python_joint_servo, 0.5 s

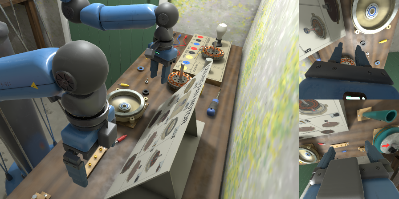R joints -4 3 110 0 -113 4, 442 -191 1002, 0 0 -100, 0 -100 0, 94. L joints 4 -1 104 1 -102 67, 429 235 944, 1 -2 -100, -95 33 -2, 40. Torso joints 832. Base. Camera 617 -396 1395, -25 72 -65, 92 38 8
right.servo_j([-0.067, 0.050, 1.922, 0.000, -1.971, 0.066])
right.gripper.move(0.094)
left.servo_j([0.068, -0.022, 1.818, 0.021, -1.785, 1.175])
left.gripper.move(0.040)
torso.move(0.832)
base.move(0.000, 0.000, 0.000)

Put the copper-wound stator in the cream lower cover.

left.servo_j([0.374, 0.185, 1.635, 0.000, -1.821, 0.865])
